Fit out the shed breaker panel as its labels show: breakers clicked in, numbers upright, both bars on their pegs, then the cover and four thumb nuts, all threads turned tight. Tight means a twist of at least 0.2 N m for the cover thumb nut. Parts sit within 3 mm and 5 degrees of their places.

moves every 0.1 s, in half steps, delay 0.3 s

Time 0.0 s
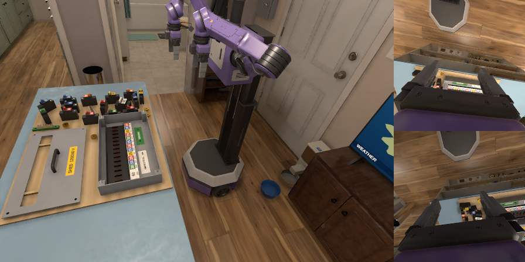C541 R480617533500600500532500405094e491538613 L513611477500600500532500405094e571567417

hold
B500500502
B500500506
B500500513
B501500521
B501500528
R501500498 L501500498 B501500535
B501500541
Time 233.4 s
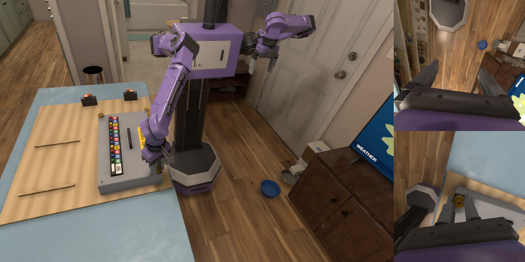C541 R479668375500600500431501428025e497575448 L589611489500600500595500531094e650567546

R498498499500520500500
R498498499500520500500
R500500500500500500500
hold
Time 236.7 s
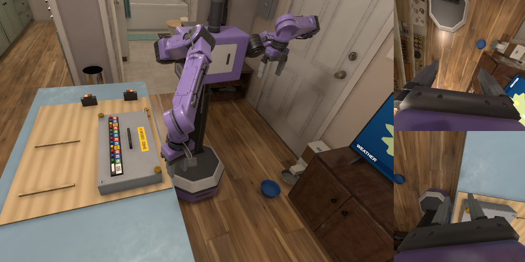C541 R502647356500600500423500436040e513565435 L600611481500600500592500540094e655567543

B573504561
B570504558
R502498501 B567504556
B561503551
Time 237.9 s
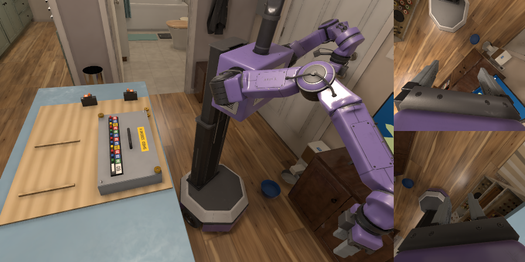C541 R615647305500600500456500410040e592565381 L655611458500600500568500573094e679568538

B508500474
R503504497 B511500465
R499504496 B514500456
B516500448
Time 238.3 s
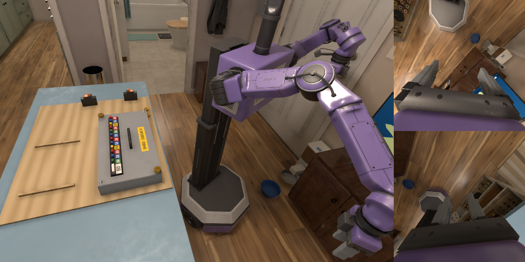C541 R611646303500600500454500411040e591565379 L654611456500600500569500572094e681567534

R496500499 L496500499 B518500440
R496500499 B520499433
L499500497 B522499427
B524499420
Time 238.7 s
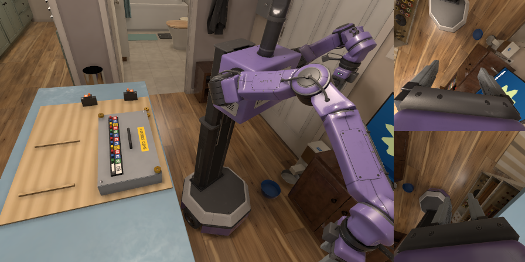C541 R596647295500600500444500417040e584565373 L656611442500600500577500564094e691567518

R498502499 B526498416
B527498411
B527498408
R498500499 B528498407
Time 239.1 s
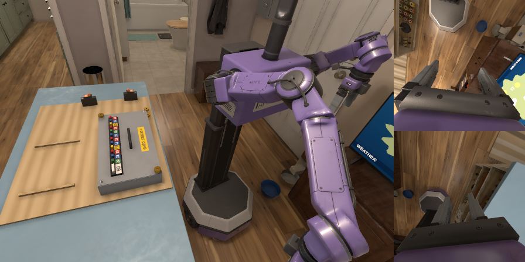C541 R568647286500600500430500429040e571565366 L654611420500600500587500549094e703567487

R497498501 B529497404
L498500499 B529497403
B528497404
B528497408
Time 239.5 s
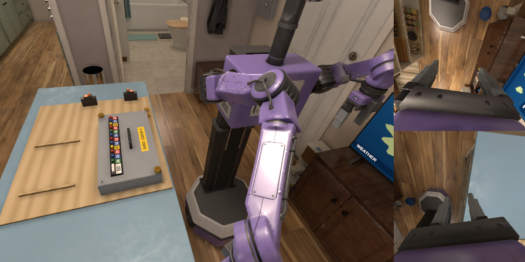C541 R531647283500600500415500447040e553565359 L646611392500600500596500527094e709567446

B528497411
B527497414
B525497418
R500500500 B524497423
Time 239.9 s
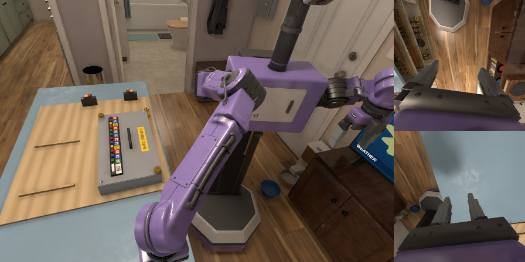C541 R491647290500600500404500471040e532564358 L630611365500600500600500501094e705567402

B523498430
L501498503 B521498437
B518498443
R504498499 B516498449
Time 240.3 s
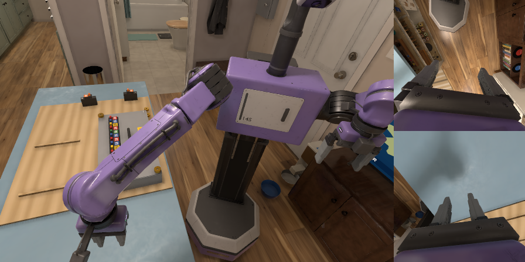C541 R458647304500600500400500494040e513564361 L611611345500600500598500478094e692567364

B514498457
L501500503 B511499465
B508499474
B506499482
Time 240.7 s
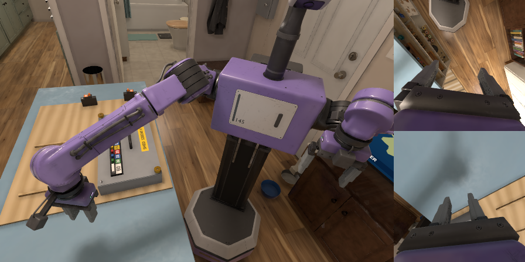C541 R436647319500600500401500511040e500564366 L594611334500600500592500462094e677567339

R502498501 B504499489
R503498499 L504500501
hold
hold
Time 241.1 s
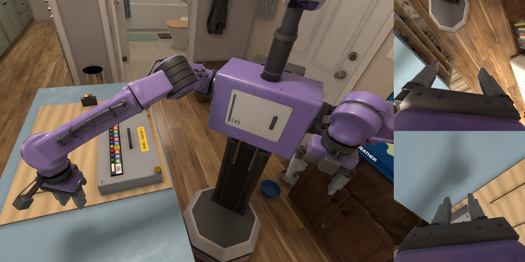C541 R427647327500600500402500518040e494564369 L585611330500600500589500455094e669567327

hold
R500500500
hold
hold
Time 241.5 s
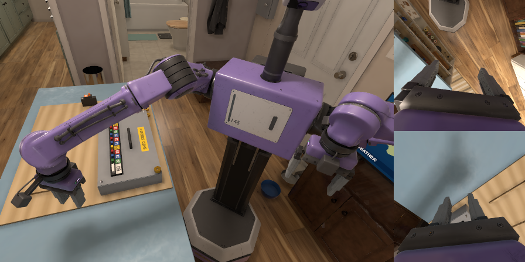C541 R426647327500600500402500519040e494565369 L585611329500600500589500454094e668567326

hold
R505500531500486500500
R507502565500472500500e515460519
R511502611500452500500e511426543
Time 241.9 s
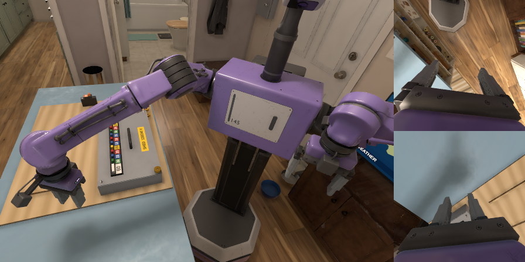C541 R426647327500600500402500519040e494565369 L585611329500600500589500454094e668567326

R517502638500438500500e507412559
R521504658500430500500
R522504662500426500500
R522506664502426501500
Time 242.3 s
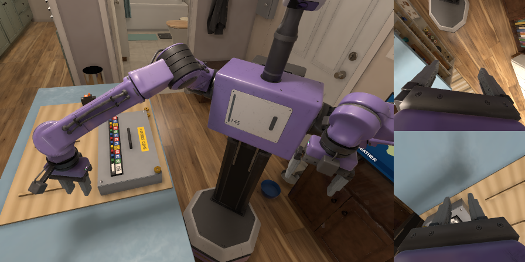C541 R427647340500600500400500501040e496559372 L585611329500600500589500454094e668567326

R520504662502426501500
R520506664502426501500e493450569
R520504664503426499500e487456574
R519506665503426499500e483458581
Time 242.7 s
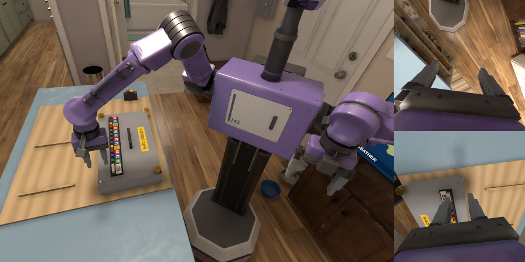C541 R431648368500600499409499458040e496544384 L585611329500600500589500454094e668567326

R520504664502428501500e477460593
R520506664502428501500e475464599
R520506664502428501500e480474584
R520506664503426499500e483486562
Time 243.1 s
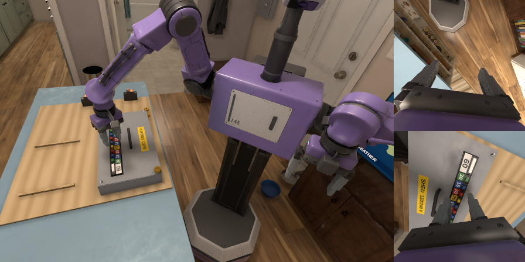C541 R435649396500600499437499422040e494535397 L585611329500600500589500454094e668568326

R519504665502426501500e480496542
R519504665502426501500e476502536
R519504665502428501500e466506535
R519504665504428501500e458510539
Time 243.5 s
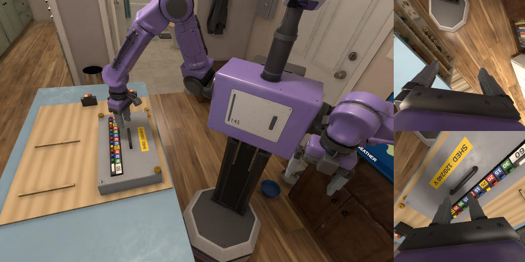C541 R438650424500600499477499403040e490530413 L585611329500600500589500454094e668567326

R518504667504428501500e451514543
R518504667504426501500e445520548
R518504667502426501500e439530552
R517512665502428501500e433538559
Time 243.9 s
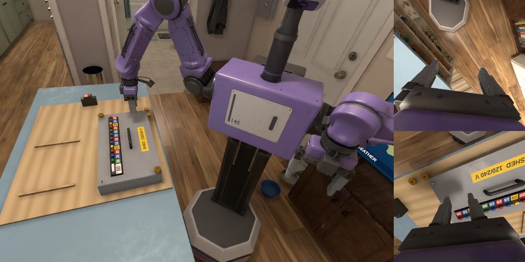C541 R442651452500600499521499402040e485530421 L585611329500600500589500454094e668568326

R516522656504434501500e430548562
R513540619504450501500e431552552
R507548576504468501500e439550535
R504538535e459536516
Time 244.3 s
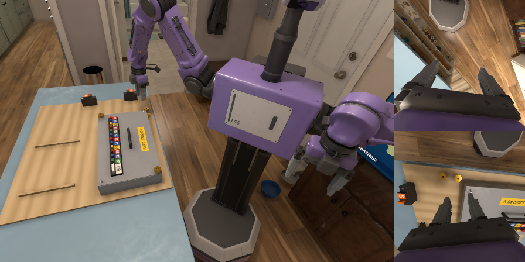C541 R445653480500600498561498421040e475535431 L585611329500600500589500454094e668568326

R500518515
hold
hold
hold
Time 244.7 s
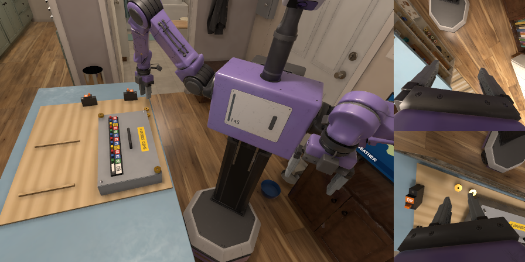C541 R447660493500600499575499434040e464543439 L585611329500600500589500454094e668567326

hold
hold
hold
hold
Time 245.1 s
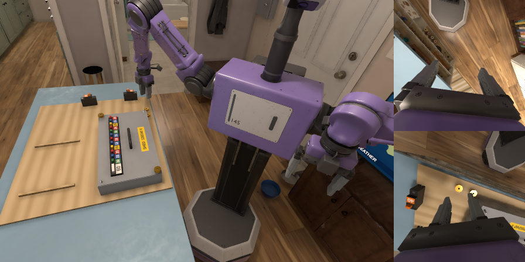C541 R447660493500600500575500434040e464544439 L585611329500600500589500454094e668568326

R500514500500514500500e484514497
R498532499500526500500e468530494
R498562499500530500500e451550501
R496582499500524500500e447564508
R500592500e447570515
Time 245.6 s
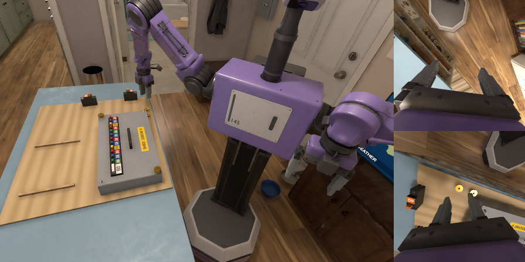C541 R447661493500600500574500432040e463544439 L585611329500600500589500454094e668567326

R502586501e454568513
R501566503e468552515
R502548501
R500526500
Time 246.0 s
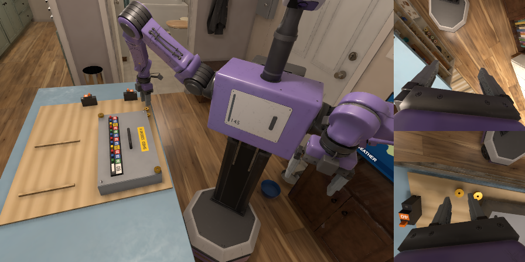C541 R446673493500600500562499422040e455554440 L585611329500600500589500454094e668568326

hold
hold
R500500500500500500460
hold
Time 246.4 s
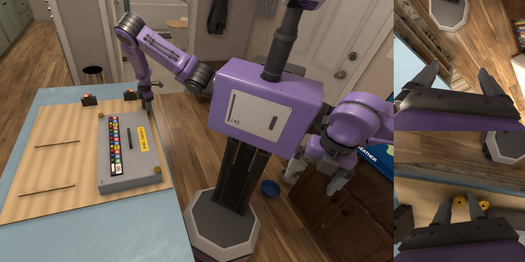C541 R446683493500600500562500422040e450562443 L585611329500600500589500454094e668567326

hold
hold
R500494500
R500470500
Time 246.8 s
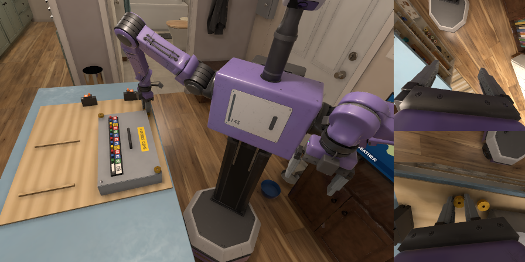C541 R446684493500600500562500422025e450562443 L585611329500600500589500454094e668567326

R500436500
R500392500
R502364494500496500500
R504364468500472500500e550434409
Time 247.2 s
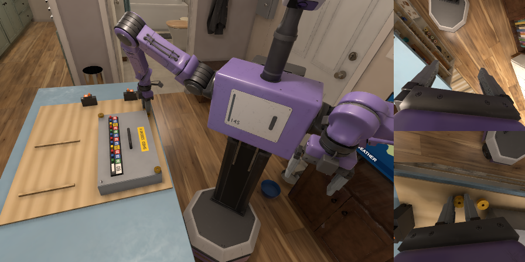C541 R446681493500600500562500422024e450561442 L585611329500600500589500454094e668567326

R503388436500442500500
R504432401501410498500
R505472384499396497500
R506502395499404497500e551468445
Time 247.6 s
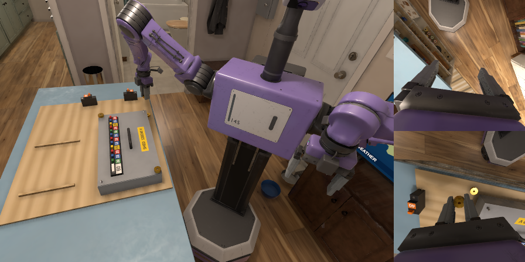C541 R446659491499600500569501427024e457550431 L585611329500600500589500454094e668567326

R504516420498426499500e533480468
R502516454498456499500
hold
hold
